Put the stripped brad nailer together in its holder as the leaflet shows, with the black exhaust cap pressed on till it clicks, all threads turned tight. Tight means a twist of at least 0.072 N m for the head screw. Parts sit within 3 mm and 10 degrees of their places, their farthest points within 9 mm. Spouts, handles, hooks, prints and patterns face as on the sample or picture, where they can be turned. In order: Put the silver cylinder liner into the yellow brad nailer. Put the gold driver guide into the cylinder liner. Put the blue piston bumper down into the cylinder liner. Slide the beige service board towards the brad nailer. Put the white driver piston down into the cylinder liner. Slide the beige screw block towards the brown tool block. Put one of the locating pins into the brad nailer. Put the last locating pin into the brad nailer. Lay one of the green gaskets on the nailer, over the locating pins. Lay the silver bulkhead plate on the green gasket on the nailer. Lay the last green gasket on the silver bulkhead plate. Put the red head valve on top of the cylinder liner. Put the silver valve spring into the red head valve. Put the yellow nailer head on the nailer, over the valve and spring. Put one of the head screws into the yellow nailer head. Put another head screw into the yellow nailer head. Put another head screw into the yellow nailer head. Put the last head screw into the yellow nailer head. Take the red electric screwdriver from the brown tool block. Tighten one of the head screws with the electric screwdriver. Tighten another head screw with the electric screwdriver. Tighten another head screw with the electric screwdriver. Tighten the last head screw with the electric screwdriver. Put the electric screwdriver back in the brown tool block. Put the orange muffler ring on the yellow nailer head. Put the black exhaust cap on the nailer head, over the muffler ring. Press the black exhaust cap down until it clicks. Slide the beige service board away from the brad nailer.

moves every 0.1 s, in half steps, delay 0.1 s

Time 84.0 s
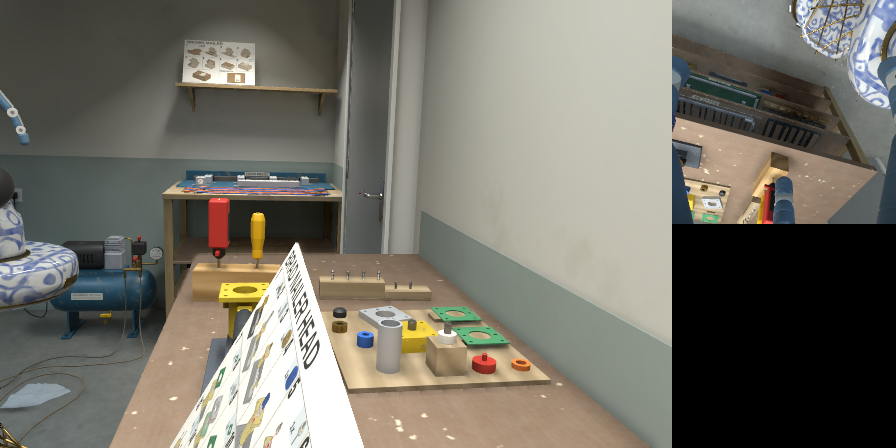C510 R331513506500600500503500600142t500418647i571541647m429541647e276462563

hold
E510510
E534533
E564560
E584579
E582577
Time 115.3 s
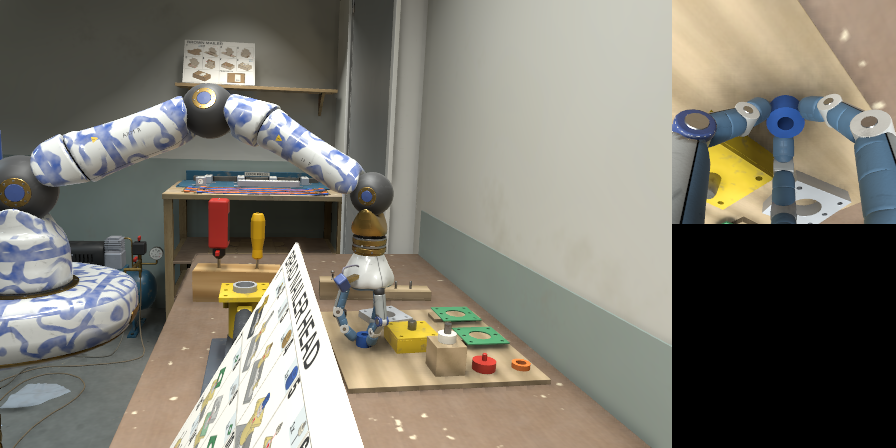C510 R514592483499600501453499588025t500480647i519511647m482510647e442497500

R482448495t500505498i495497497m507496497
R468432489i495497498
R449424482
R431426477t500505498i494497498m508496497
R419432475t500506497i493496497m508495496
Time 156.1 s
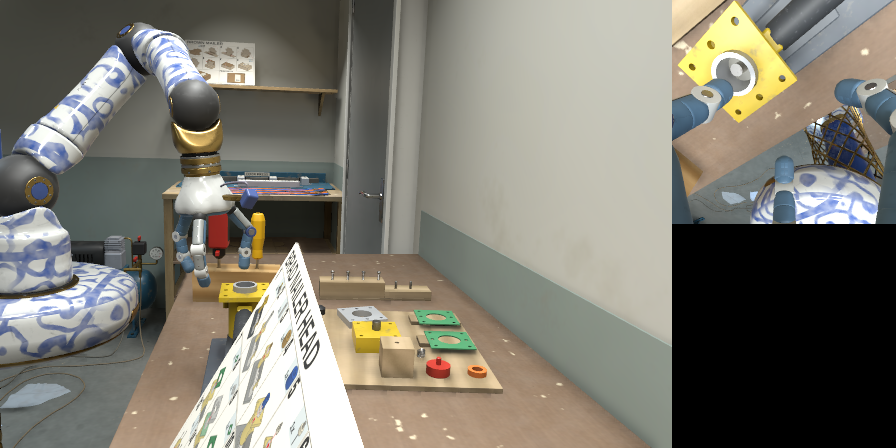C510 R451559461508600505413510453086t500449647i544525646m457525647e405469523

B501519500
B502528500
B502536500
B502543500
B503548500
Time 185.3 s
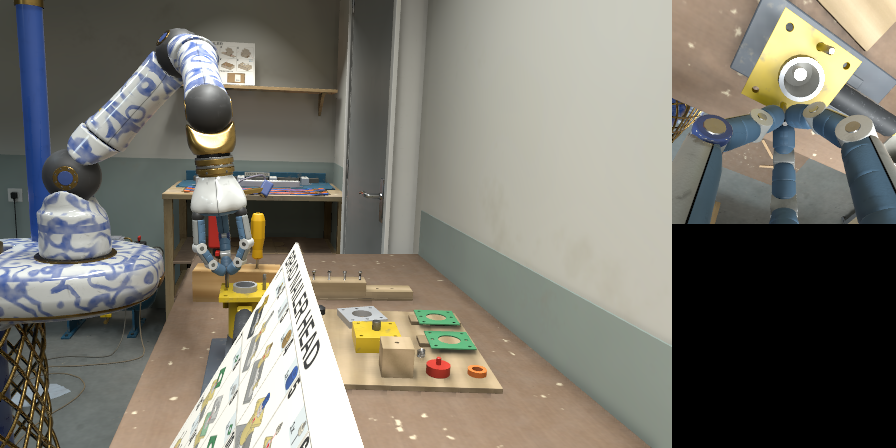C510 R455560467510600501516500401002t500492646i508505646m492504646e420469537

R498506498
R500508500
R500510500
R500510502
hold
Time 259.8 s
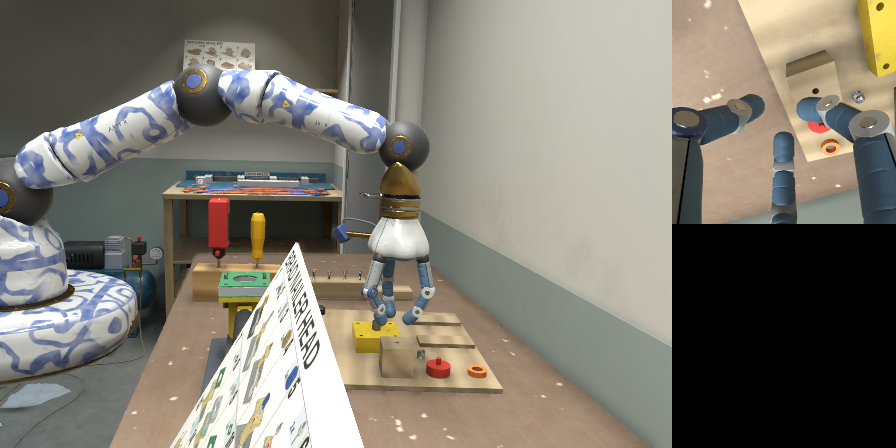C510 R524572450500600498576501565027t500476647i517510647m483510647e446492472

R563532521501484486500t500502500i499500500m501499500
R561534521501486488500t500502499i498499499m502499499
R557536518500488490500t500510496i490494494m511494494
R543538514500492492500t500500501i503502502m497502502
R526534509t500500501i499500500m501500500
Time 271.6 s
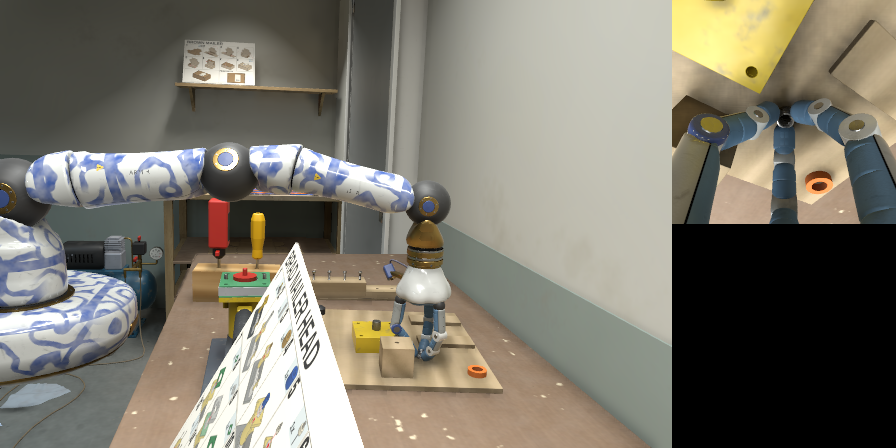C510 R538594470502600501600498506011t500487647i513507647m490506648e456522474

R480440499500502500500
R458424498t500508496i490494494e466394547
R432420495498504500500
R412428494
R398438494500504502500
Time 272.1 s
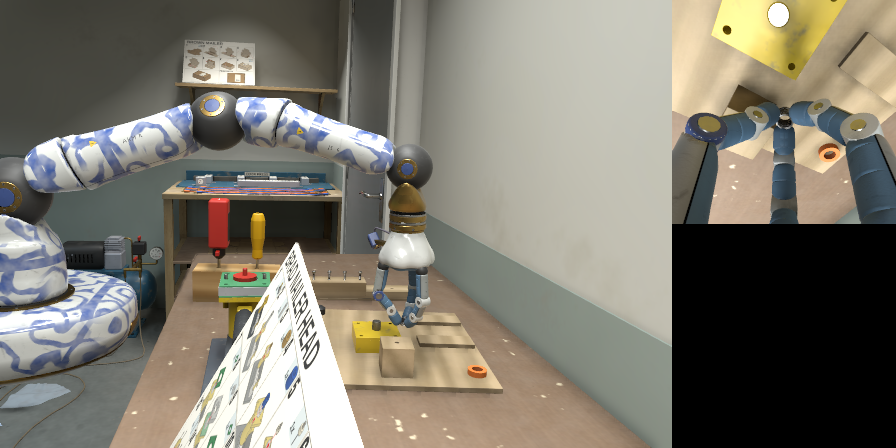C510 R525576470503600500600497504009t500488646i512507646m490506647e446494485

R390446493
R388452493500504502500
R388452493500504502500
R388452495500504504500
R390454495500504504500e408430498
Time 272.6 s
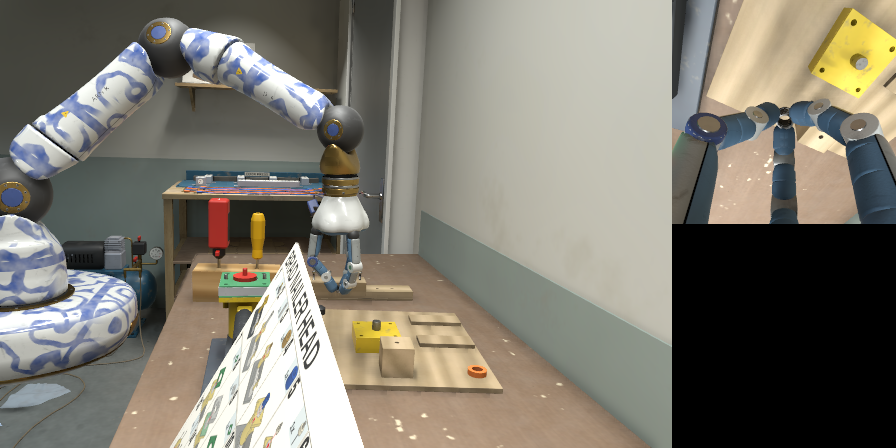C510 R499565468503600501600497501009t500488646i512507646m490506647e428472488

R390454495e402436490
R390454495500504502500e399438478
R392460495e398442462
R400470496498504504500
R428492497
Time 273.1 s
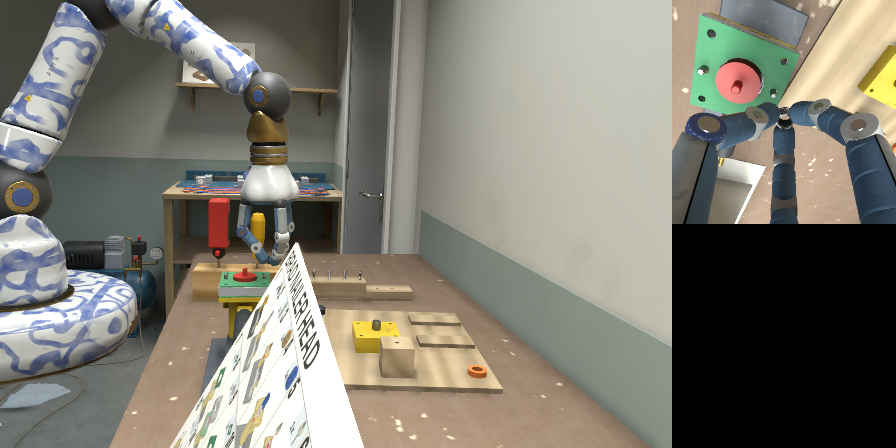C510 R468553468502600501600498498009t500488646i512507646m490506647e396453480

R458508498
R484512499500500502500
R496504500
hold
hold
R500502500
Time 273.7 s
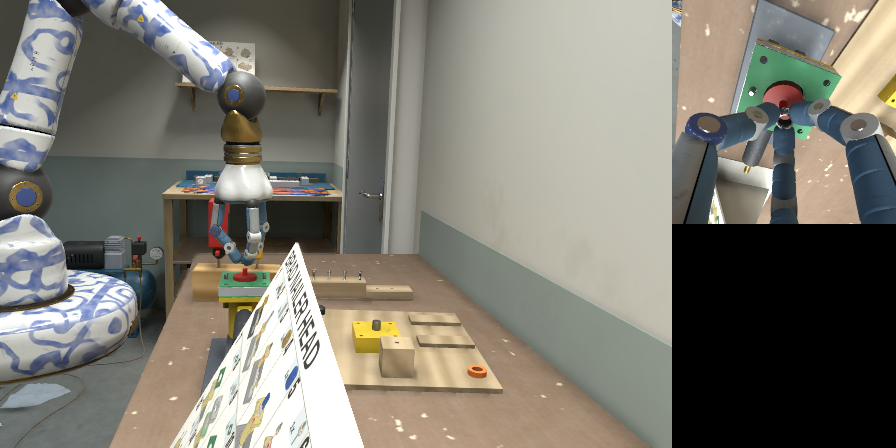C510 R463555467501600501600499498009t500488646i512507646m490506647e392451478

R500506500
R500506498
R500504498i491493495m511494494
R500504498
R500504500
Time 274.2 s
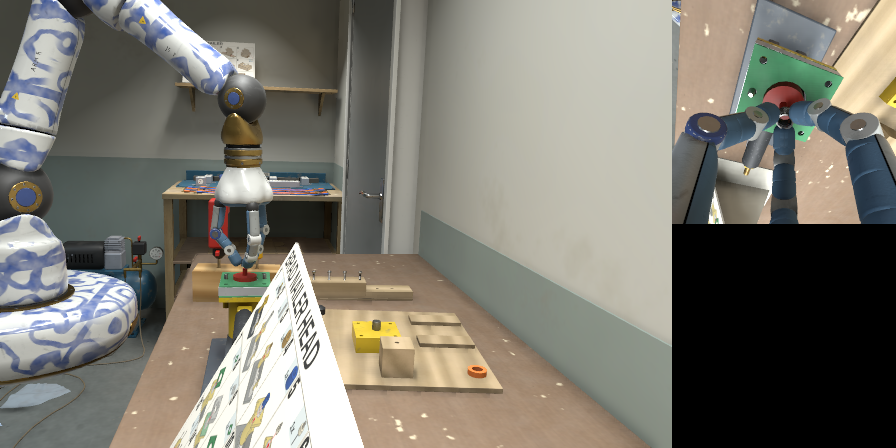C510 R463556467501600501600499498009t500487646i512506646m490506647e393451478

R500508500
R500510500
R500512500
R500512500
R500508502
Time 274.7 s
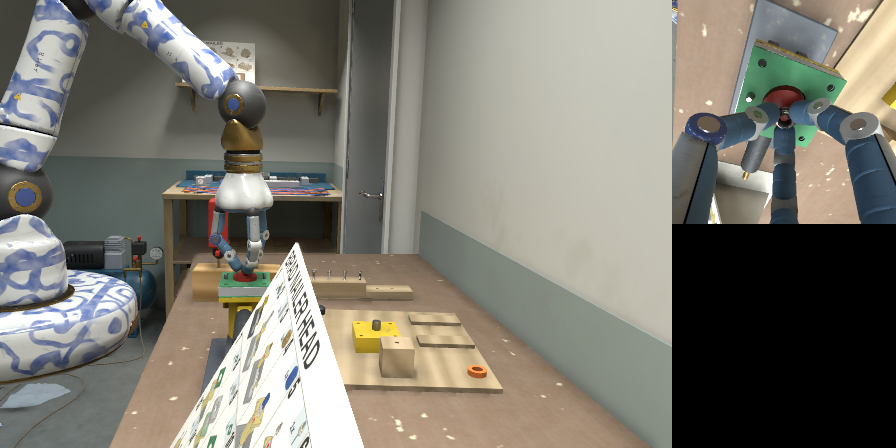C510 R463558467501600501600499498009t500487646i512506646m490506647e394452479

R500504504
hold
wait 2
Rt500504498i495497497m505497497
Rt500501500i499500500m501500500
Rt500499500i501500500m499501500
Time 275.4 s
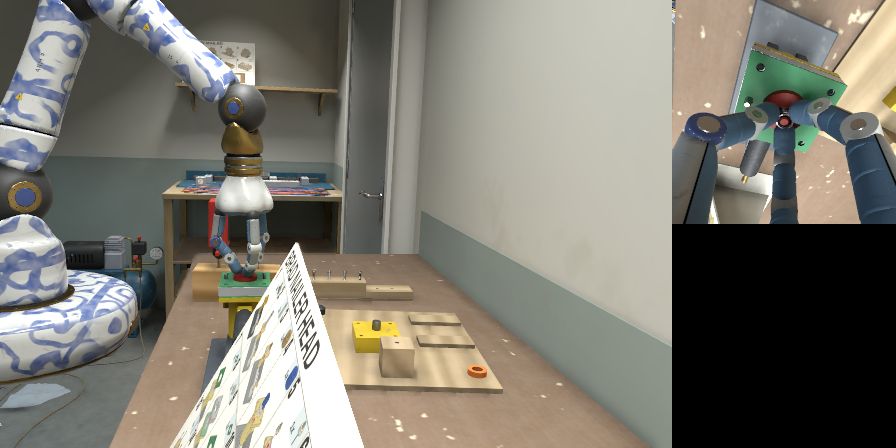C510 R463559468501600501600499498010t500487647i513506646m490506647e395452480

Rt500498500i501501500m499501500
Rt500498499i502501499m498501499
Rt500497500i502501500m498501500
Rt500493500i506504500m492504500
Ri505503500
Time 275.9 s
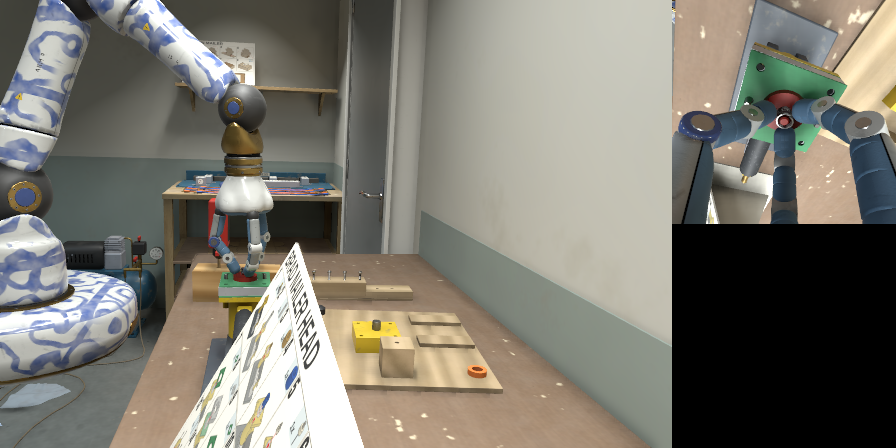C510 R463559468501600501600499498016t500484646i515508646m488508647e395452480

Ri503503500
Ri501501500
R500490498
R500474498
R518466501
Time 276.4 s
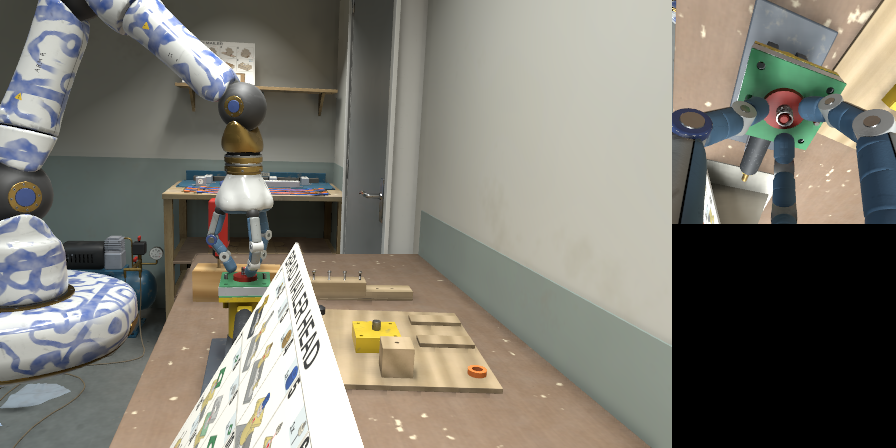C510 R463558467501600501600499498028t500478647i519511646m481511647e395452479

R550470506
R580488509
R598512512
R604532512
R603540516500500500500e596564540
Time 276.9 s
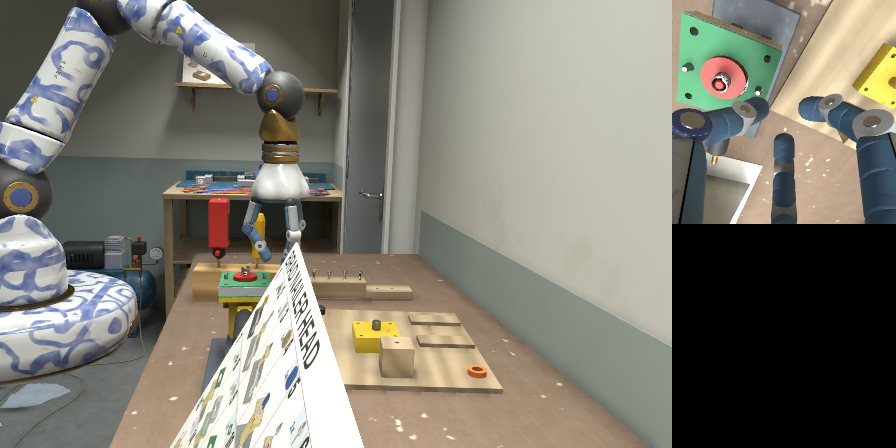C510 R479555469501600501600499498028t500478647i519511646m481511647e405457485

R603542524
R601544532
R596544538500502498500
R592544544
R586550546
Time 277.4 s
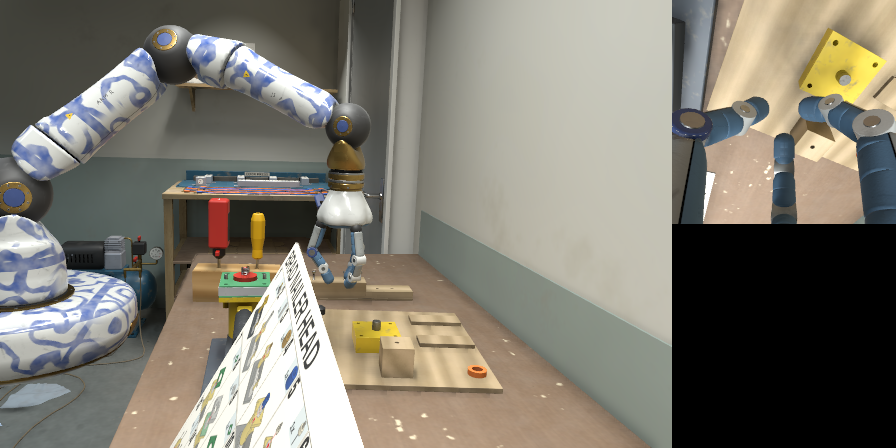C510 R505566477499600500600501497028t500478647i519511646m481511647e428475492

R574558539
R553558526
R527550515
R510534506
R502516502
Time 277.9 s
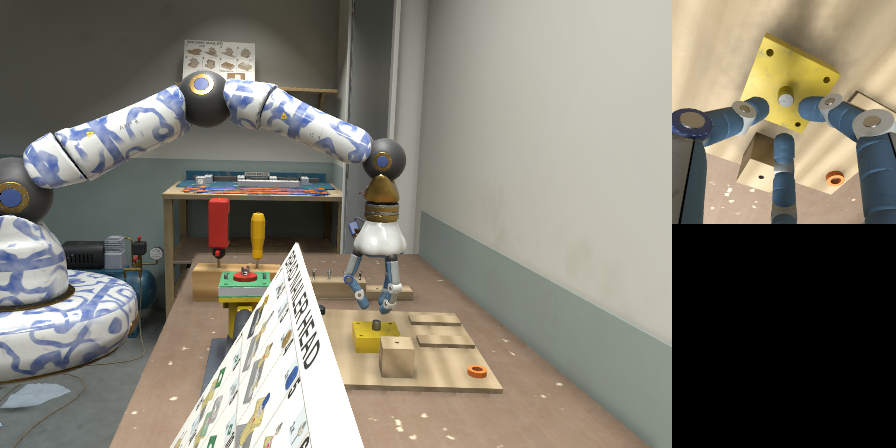C510 R519579484500600500600500497028t500478647i519511646m481511647e442492493

hold
hold
hold
R500514500
R500528500500498500500e506516508
R498532500
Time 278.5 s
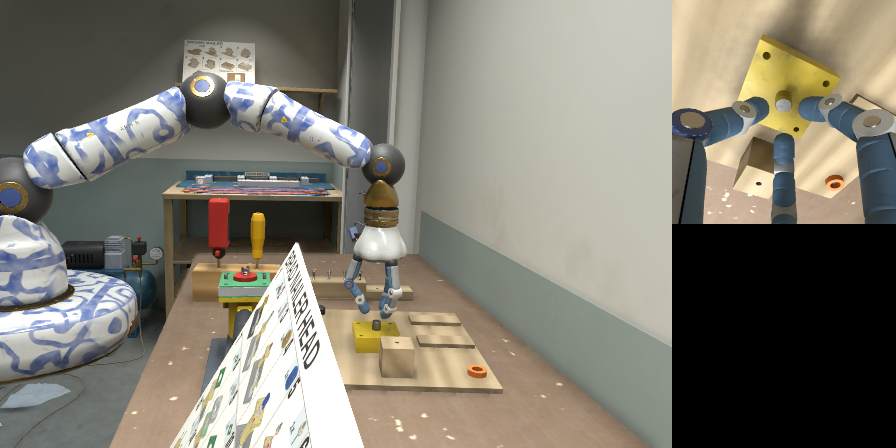C510 R519581484501600501600499497028t500478647i519511646m481511647e442494493

R498526502
R500514500
hold
hold
hold
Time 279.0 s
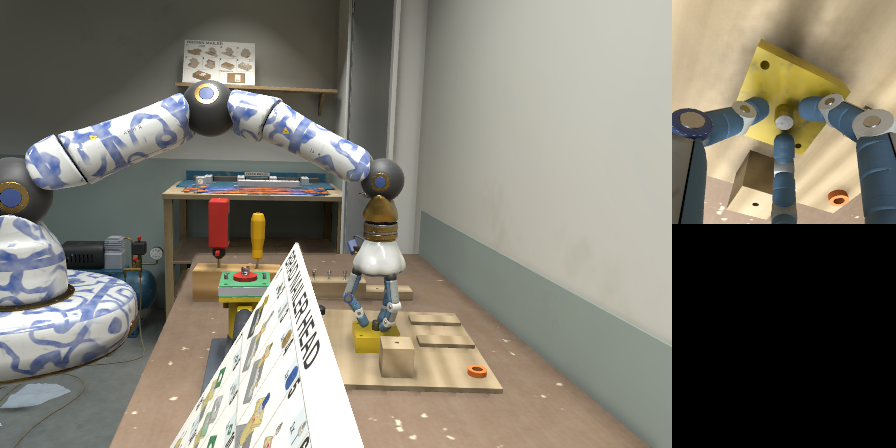C510 R519587484500600501600500498028t500478647i519511646m481511647e443496494

R498502500t500505500i496498500m505497500
R498504500
R500504500t500505500m505497500
R500502500t500505500i496498500m505497499
Rt500505500i496498500m505497500
Rt500505500i496498500m505497500
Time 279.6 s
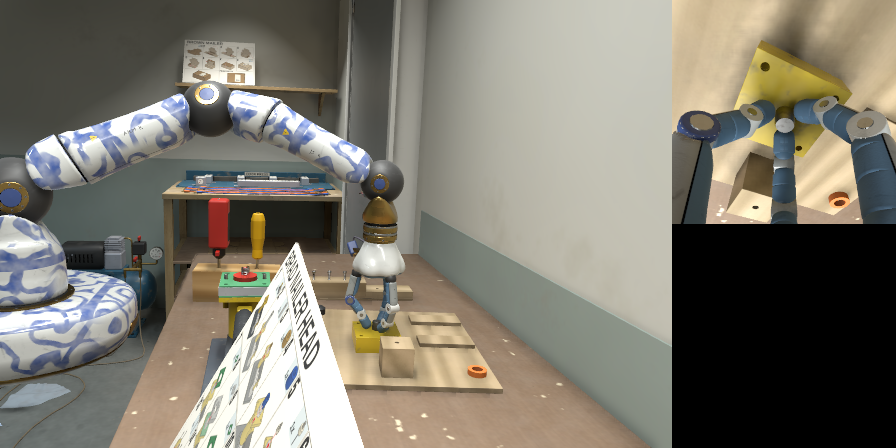C510 R519587484500600501600500498016t500485647i514508646m487508647e443496494

Rt500500499i498499500m500499500
Rt500509495i489494494m511493493
Rt500517490i479488486m521488485
R500498500t500523486i472484478m528484477
R498484500t500522487i473484480
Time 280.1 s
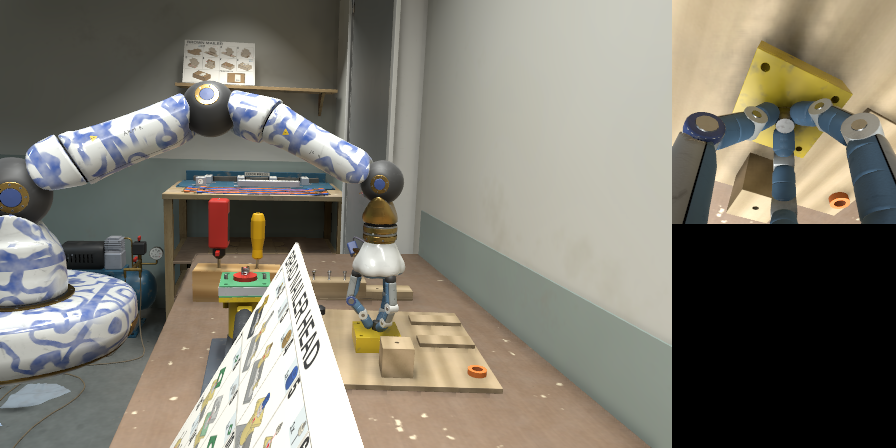C510 R519588484500600501600500498010t500488646i512507646m489506646e443496494

R496468500m527484479
R484446495
R472430491500498500500i474485480
R453418484
R437418481498496502500
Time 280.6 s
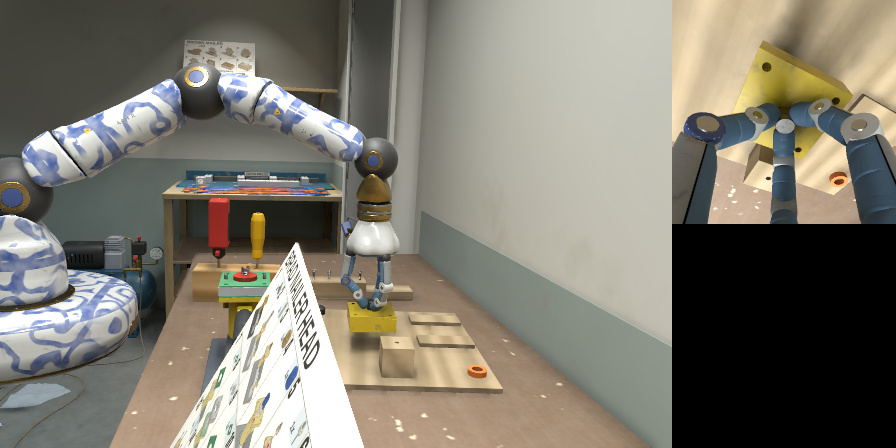C510 R515576483501600501600499499010t500488646i512507646m489506646e439489494

R425424477498496502500
R421432477500496502500
R417436473500496502500e424430491
R415438472500496502500
R413440474500496502500
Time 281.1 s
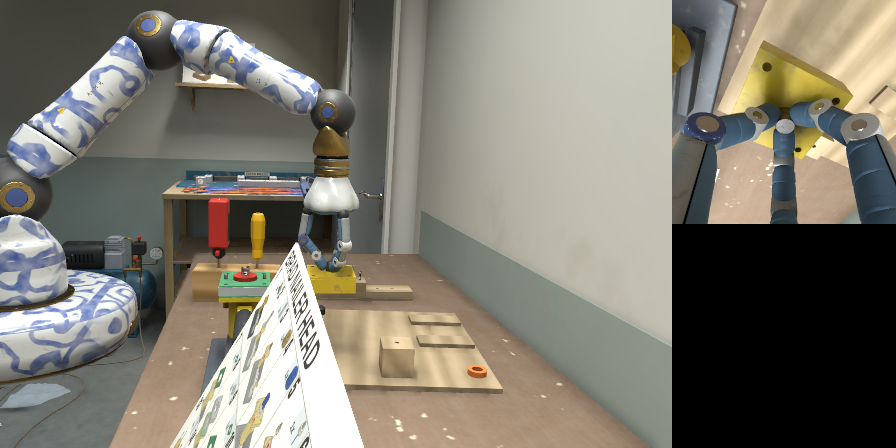C510 R495558477501600501600499502010t500488646i512507646m489506646e422469492

R411440474500496502500
R411442472498496502500
R411446472
R411458474500498502500
R419472475500498502500
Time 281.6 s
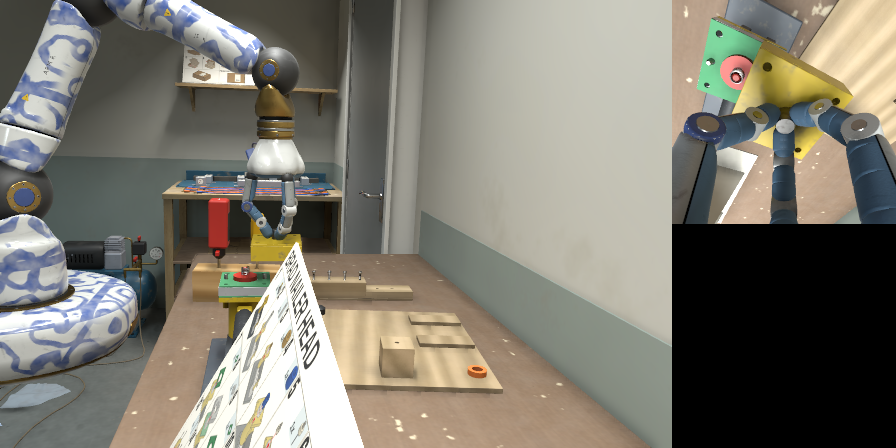C510 R472544471501600500600499505010t500488646i512507646m489506646e399454482

R445498482
R474516491
R492516498
R498506500
hold
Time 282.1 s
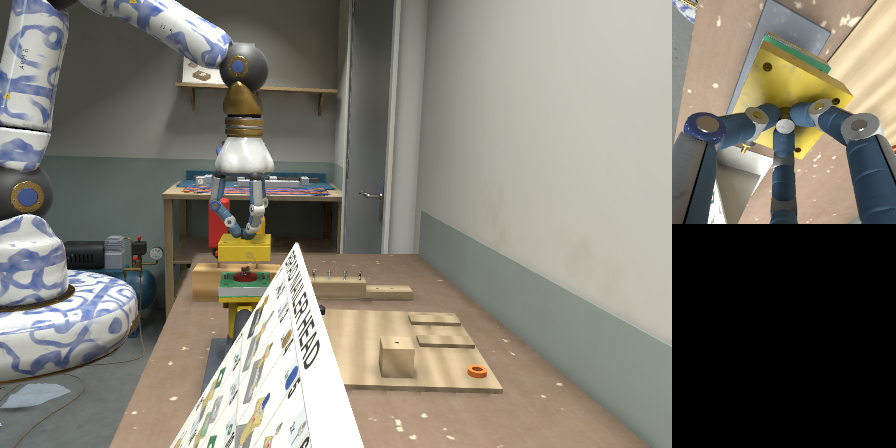C510 R462545468500600500600500506010t500488646i512507646m489506646e388449473

hold
R500508500500498500500
R500518500500496500500
R500524500500496502500
R502524500502496502500
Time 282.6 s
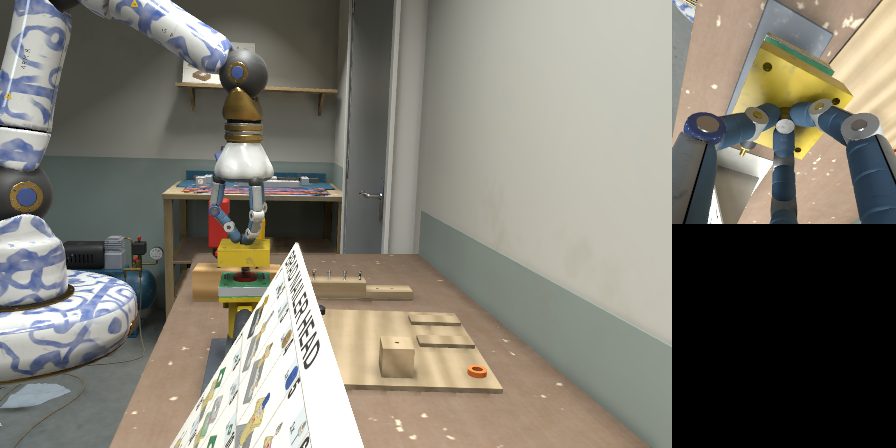C510 R462547468500600500600500508010t500488646i512507646m489506646e389450474

R500520500
R500514500500498500500
R500508500i474484480m527486479
R500504500
R500504498
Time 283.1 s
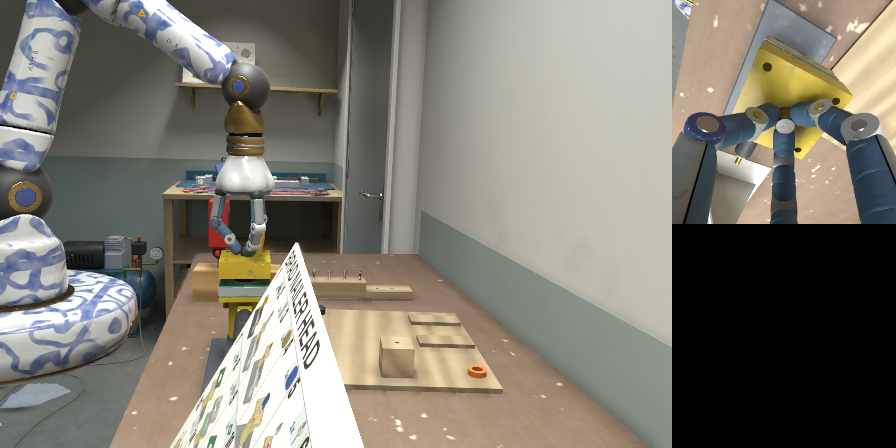C510 R463552468499600501600501510010t500488646i512507646m489506646e392451476

R500504498
R500504500
R500506502
hold
hold
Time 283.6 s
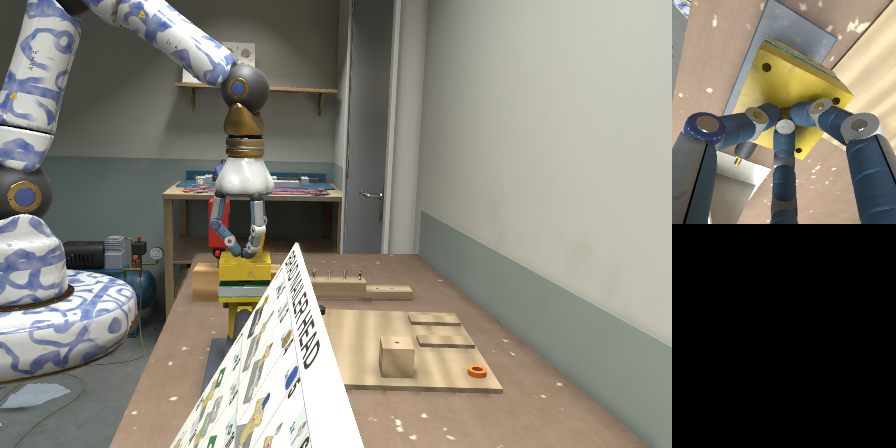C510 R463552468500600501600500510010t500488645i512507646m489506646e392451477

R500496500
R500488500
R500480500
R500478500500504500500
R500484500500528500500
R500490500502556500500
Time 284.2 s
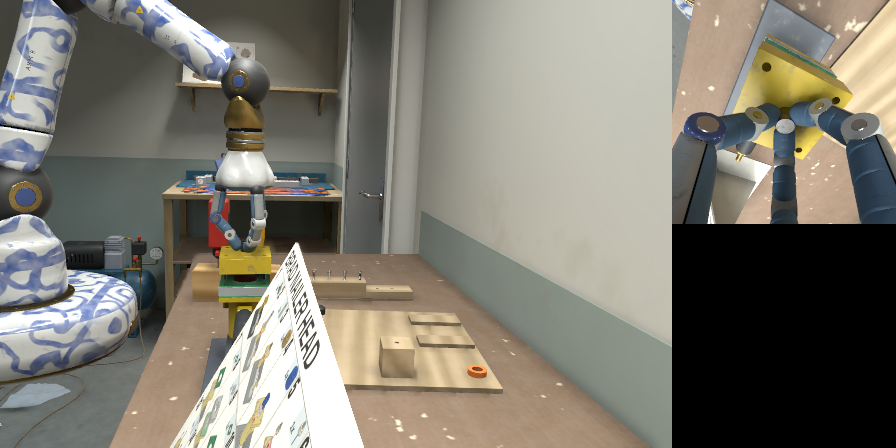C510 R463549468499600501600501509010t500488646i512507646m489506646e391450475

R500492500502570500500e496500508
R500494500500572500500e498502512
R500496500500572500500
R500496500500574500500
R500494498500572500500
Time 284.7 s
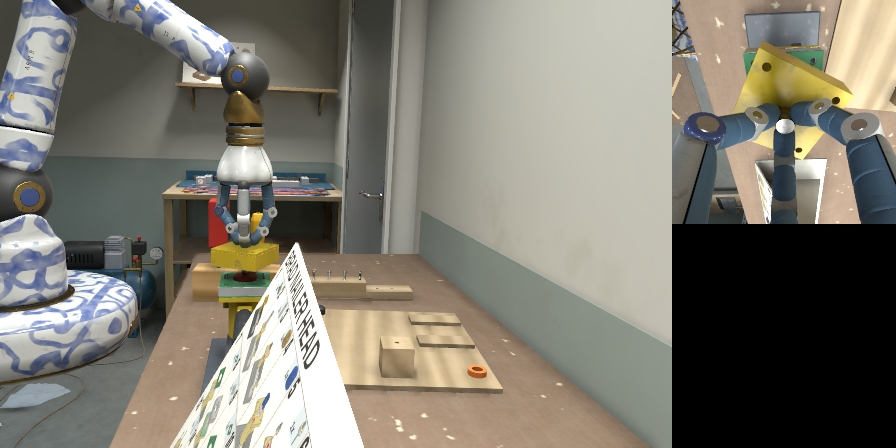C510 R463548468500600501588501453010t500488646i512507646m489506646e390450477

R500494500500572500500
R500494500500572500500
R498494498500574500500
R498494500500574500500e497502514
R500494500500568500500
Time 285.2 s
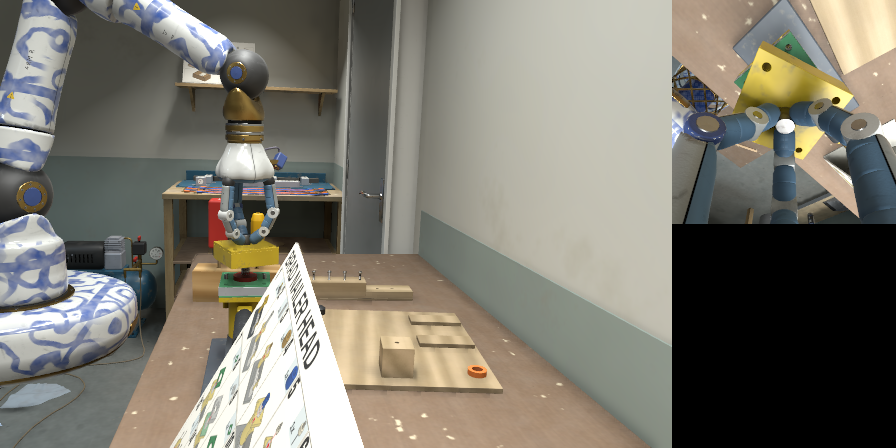C510 R463547467500600501535501407010t500488646i512507646m489506646e389451479

R500496500500544500500t500520488i473485479m527485480
hold
hold
hold
R502512502500500500500
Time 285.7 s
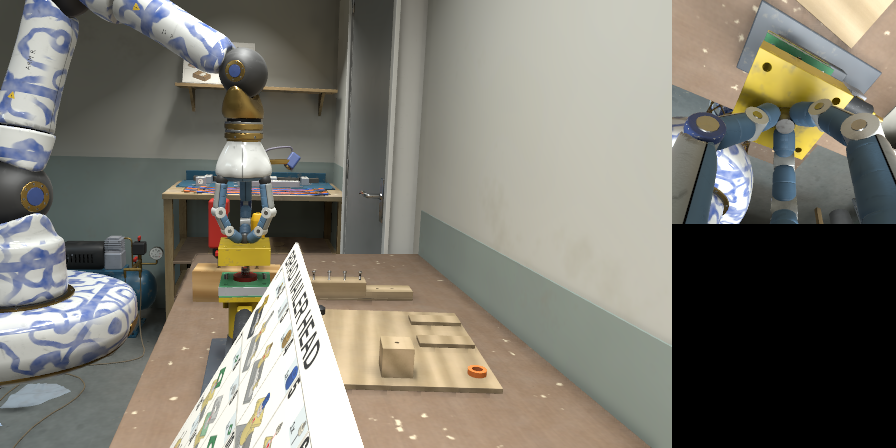C510 R462546467500600501510501401010t500488645i512507646m489506646e389451480

R502524502
R502526504
R500520502
R498512500
R498506500
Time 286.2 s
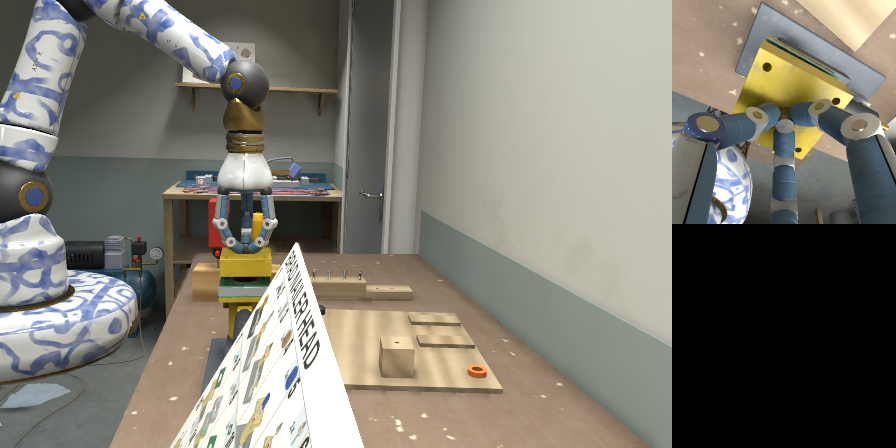C510 R463551468500600501510501401010t500488645i512507646m489506646e392452483

R500502500500502500500
R500502498
R500504498
R500504500
R500502500
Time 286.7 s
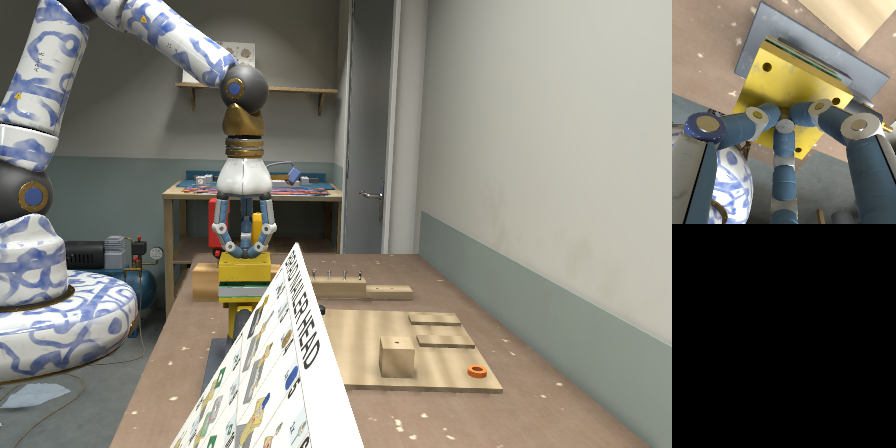C510 R463553468500600501509501400010t500488645i512507646m489506646e392452484

hold
hold
hold
R500500498
R500502496500500498500
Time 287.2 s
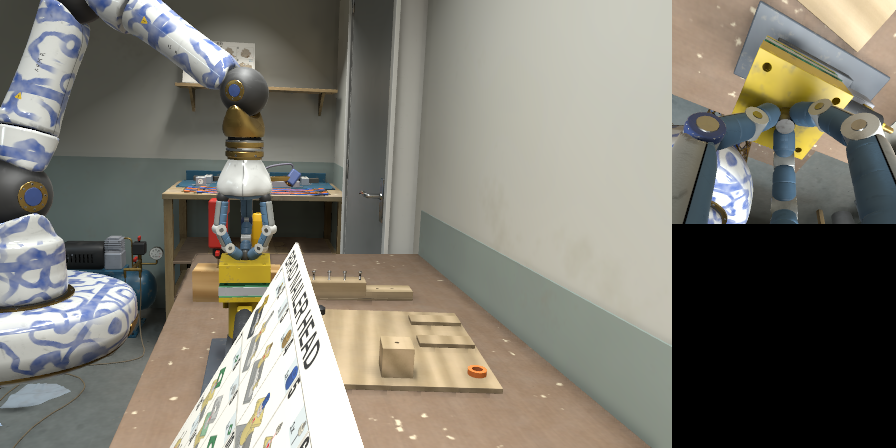C510 R463553468500600501509501400010t500488645i512507646m489506646e393452484

R500506498
R500506500
R500506502
hold
hold
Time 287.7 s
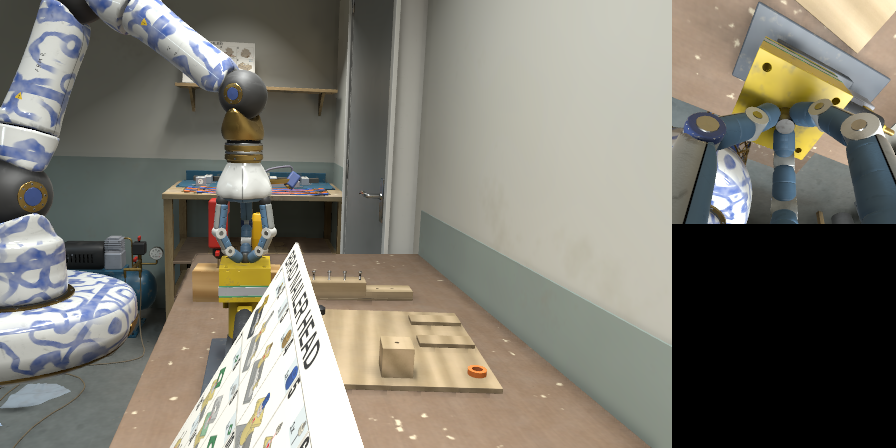C510 R463554468501600501509501400010t500488645i512507646m489506646e393452484

hold
Rt500510495i485491491m515492491
Rt500499500i499500500m501500500
Ri501500500m499500500
Rt500499500i501501500m499501500
Rt500499500i501501500m499501500
R500502498t500498500i502501500m498501500
Rt500490500i508505500m491505500
Rt500482500i515508500m484509500
Rt500481500i516509500m483510500
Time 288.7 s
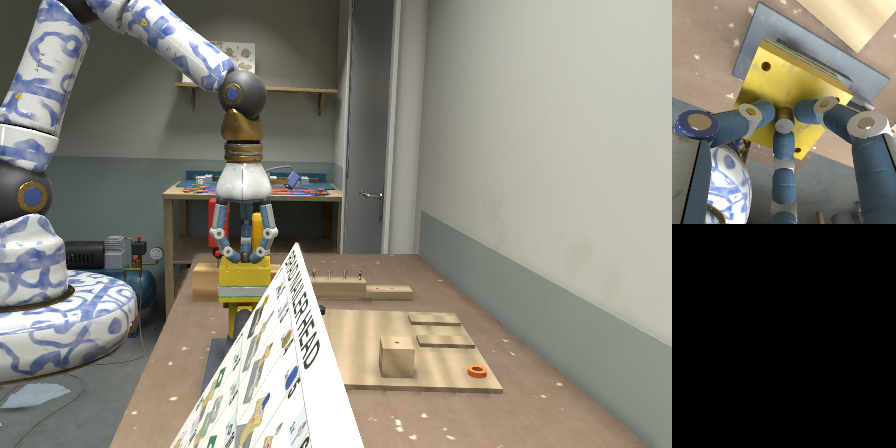C510 R463554467501600501509501400028t500477646i519511646m482510645e393452484

Rt500485500i514508500m485509500
Rt500491500i509505500m489507501
Rt500501499i498499499m500500501
Rt500516496i480489494m518490495
Rt500529490i465480483m533481484
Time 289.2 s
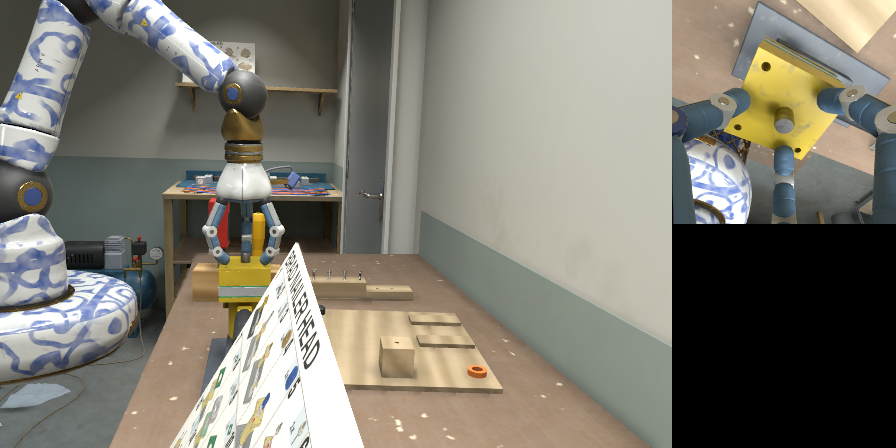C510 R463554467501600501509501400047t500468645i527515645m473516645e393453484

Rt500532485i462478475m539478474
Rt500522490i476486484m525486484
Rt500485507i520511510m480511510
Rt500481508i524514511m476513511
Rt500479507i527515510m472515510
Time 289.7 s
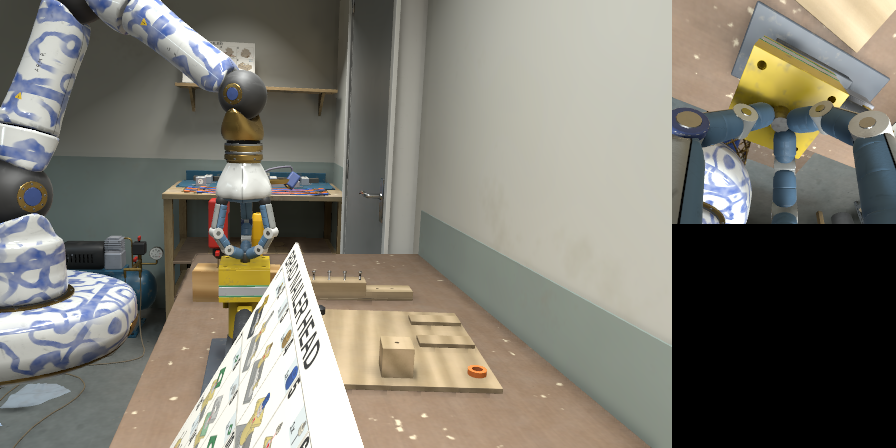C510 R463554467501600501509501400019t500480644i513508642m487508642e393452484

Rt500492502i511506503m489506503
Rt500498500i502501500
R500496500t500502498i497498499
R500480500i497498499
R500464500t500502499i496498499m501500500
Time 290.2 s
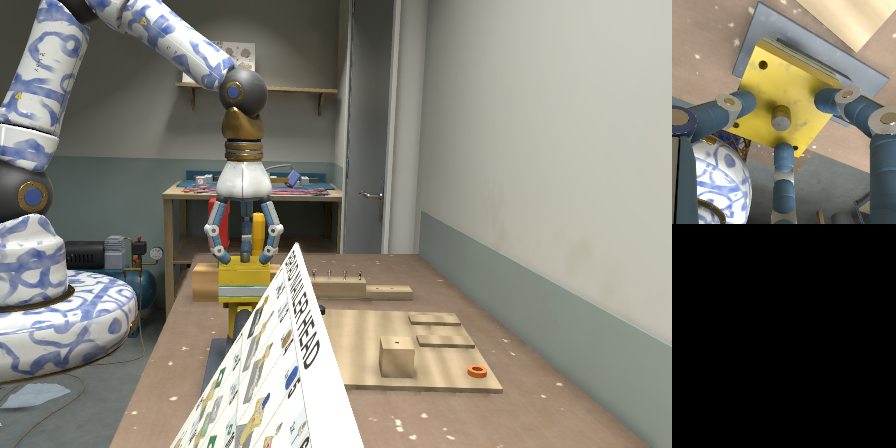C510 R463553468501600501509501400051t500468646i529517647m470517648e392452483

R498456500t500502500m503498499
R500464500m504498499
R500482500
Ri499499500
hold
